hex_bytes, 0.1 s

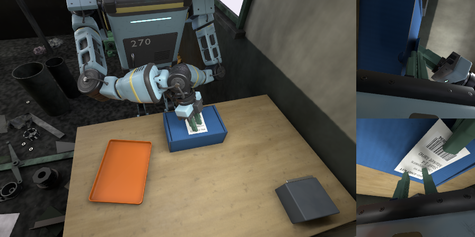R 88 527 387, 36 91 -20, 48 0 87, 28. L 70 531 469, 50 16 -85, 4 -99 -17, 0. Base. Camera 1483, 2 78 62, 100 -3 0

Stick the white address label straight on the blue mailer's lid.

807802812800800800BF3800800800800800800FFF800800800
